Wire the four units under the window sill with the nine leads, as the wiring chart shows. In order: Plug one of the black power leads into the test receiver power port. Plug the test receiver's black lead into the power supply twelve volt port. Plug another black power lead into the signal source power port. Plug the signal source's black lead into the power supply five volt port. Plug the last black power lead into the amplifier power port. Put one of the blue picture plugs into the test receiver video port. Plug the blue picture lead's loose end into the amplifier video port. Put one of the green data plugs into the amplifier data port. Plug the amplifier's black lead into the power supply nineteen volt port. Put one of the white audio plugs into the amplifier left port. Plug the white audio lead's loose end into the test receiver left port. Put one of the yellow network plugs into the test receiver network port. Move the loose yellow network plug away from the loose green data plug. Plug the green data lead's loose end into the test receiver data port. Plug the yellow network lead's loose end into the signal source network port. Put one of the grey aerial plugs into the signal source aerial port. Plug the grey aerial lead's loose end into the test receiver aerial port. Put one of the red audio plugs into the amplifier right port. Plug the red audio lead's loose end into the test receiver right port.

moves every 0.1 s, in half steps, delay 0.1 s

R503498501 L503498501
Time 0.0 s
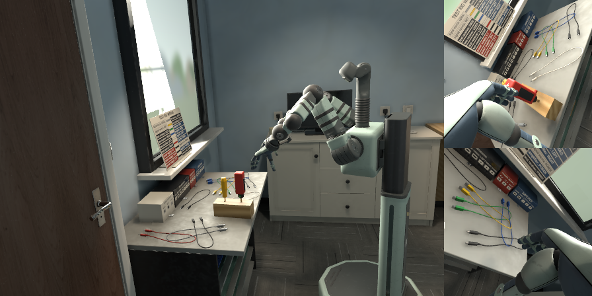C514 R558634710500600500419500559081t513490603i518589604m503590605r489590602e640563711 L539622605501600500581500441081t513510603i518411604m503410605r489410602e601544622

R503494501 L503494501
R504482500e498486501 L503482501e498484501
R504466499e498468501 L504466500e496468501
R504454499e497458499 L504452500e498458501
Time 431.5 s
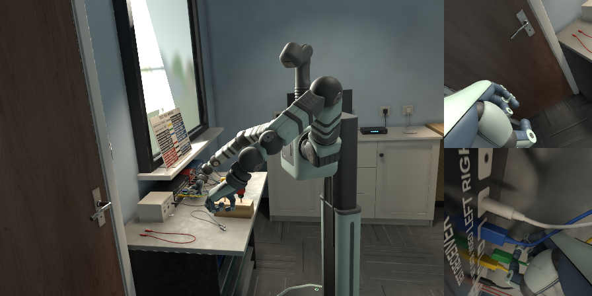C514 R437674670433501426516598488000t514531590i519545591m506538553r492536547e523605691 L492609473500599517600500499013t514479591i514442592m506463562r492466556e575527485

R498496479 B496491500
R499496481 B497492500
R499498486 B498493500
R500500489 B498496500
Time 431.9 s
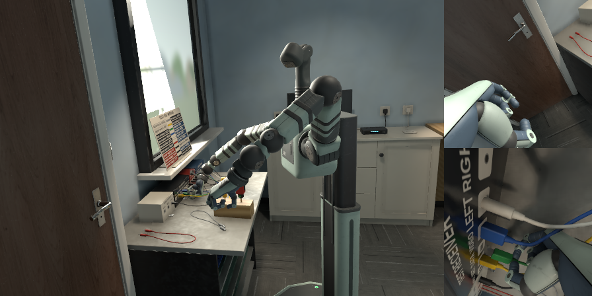C514 R437674670433501426516598488000t514531590i519545591m506538553r492536547e523604695 L493609478500599517600500499013t514479591i514442592m506463562r492466556e576527489

B499498500
R503496497
hold
hold
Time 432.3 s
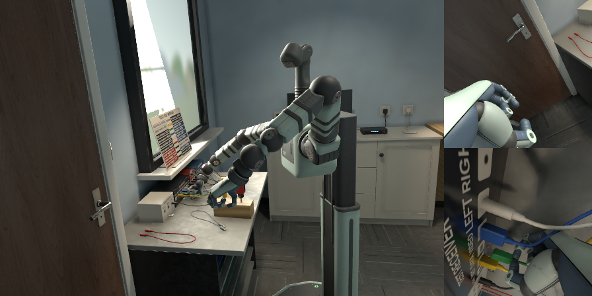C514 R437674670433501426516598487000t514531590i519545591m506538553r492536547e523604696 L493609479500599517600500499013t514479591i514442592m506463562r492466556e576527491

hold
hold
R500498500
R497498503499498498500
R493500505
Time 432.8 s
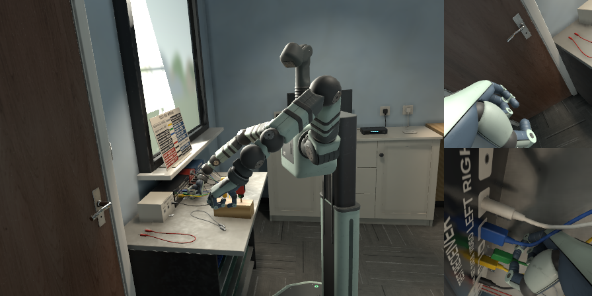C514 R437674670433501426516598488000t514531590i519545591m506538553r492536547e523604696 L493609479500599517600500499013t514479591i514442592m506463562r492466556e576527490

R493500503499498498500
R494498502499498498500
R496496500
R496498500
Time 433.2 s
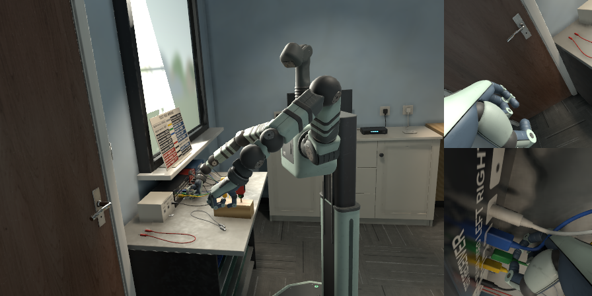C514 R435674672435502424518597487000t514531590i519545591m506538553r492536547e521606693 L493609479500599517600500499013t514479591i514442592m506463562r492466556e576527490

R496498500
hold
R498496501
hold
